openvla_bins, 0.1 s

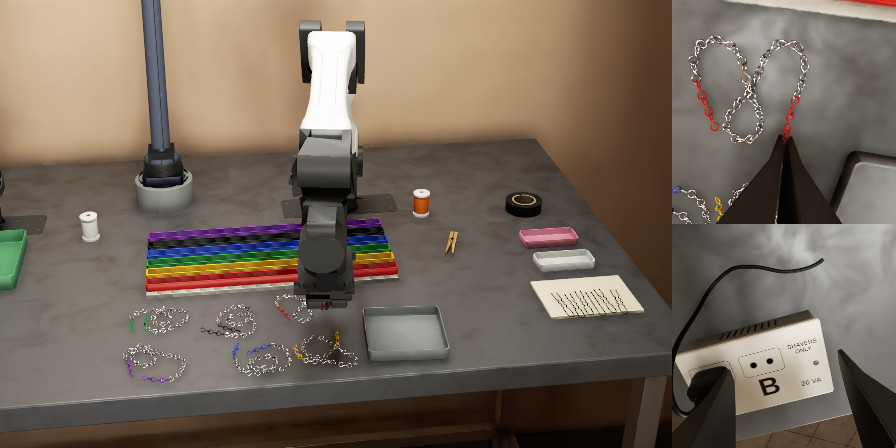R -540 61 1356, 5 85 53, 99 -9 5, 75. L -17 110 1450, 0 85 53, 100 -2 4, 4. Camera 1650, 0 -89 -47

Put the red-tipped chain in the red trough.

128 128 128 128 128 128 255 129 115 117 122 112 123 0
